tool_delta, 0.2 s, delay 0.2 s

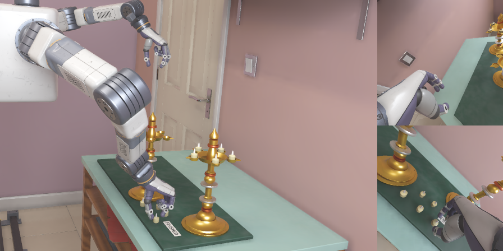R -45 600 1282, 0 100 0, 83 0 56, 13, tips 15 27 125, 15 66 125, 7 43 75, -10 40 66, -21 39 60. L -112 207 1782, 0 100 0, -99 0 10, 36, tips 15 -21 125, 24 -72 126, 6 -73 126, -10 -40 66, -22 -39 60. Base. Camera 1440, 2 24 97, 100 -8 0

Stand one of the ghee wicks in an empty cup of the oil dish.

R500501510500500500489t500509500i501492500m500500500l500500500 L500500500500500500501t500500500i500500500m500500500r500500500l501500500 B500500500
